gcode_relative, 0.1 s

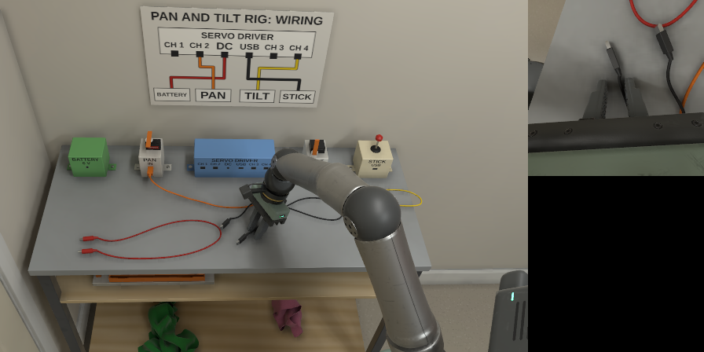R 545 -103 17, 11 32 -94, 93 -36 -1, 22. Camera 88 599 1154, 36 -57 -74, -80 -60 7

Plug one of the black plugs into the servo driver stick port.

G91 G1 X-1.1 Y-2.0 Z7.0
